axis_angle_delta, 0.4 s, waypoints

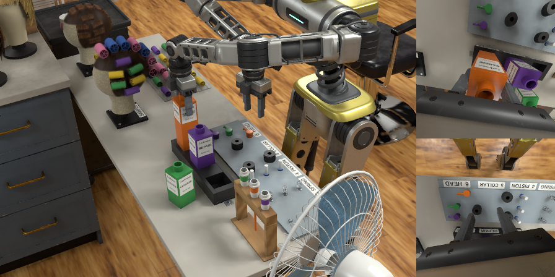R 248 -27 937, 0 0 -100, -26 97 0, 50. L 445 -116 967, 0 0 -100, 1 100 0, 58. Base. Camera 1038 1428 1979, -32 -76 -57, -90 44 -7

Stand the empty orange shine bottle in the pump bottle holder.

left position: 0.0 0.0 -3.1; gripper: 7.6
base: 0.0 0.0 0.0
